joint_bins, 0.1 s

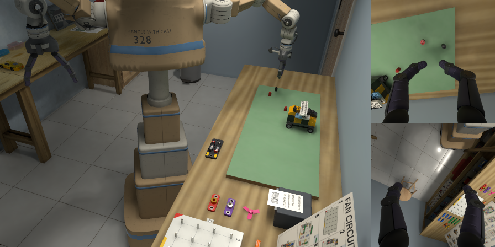R joints -38 147 45 85 -84 42 37, 402 -369 435, 0 0 -100, 0 100 0, 126, tips 0 -74 146, 0 74 147. L joints 79 132 -118 83 -55 12 6, -94 675 142, 0 -1 -100, -81 59 -1, 25, tips 0 21 146, 0 -21 147. Torso joints 617. Base. Camera 1369 -84 892, -81 13 -57, 16 99 0

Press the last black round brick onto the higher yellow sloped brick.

129 129 128 127 127 129 127 255 128 128 128 128 128 128 143 127 116 114 129 127 118 50 128 128 128 128 128 128 126 128 128 128
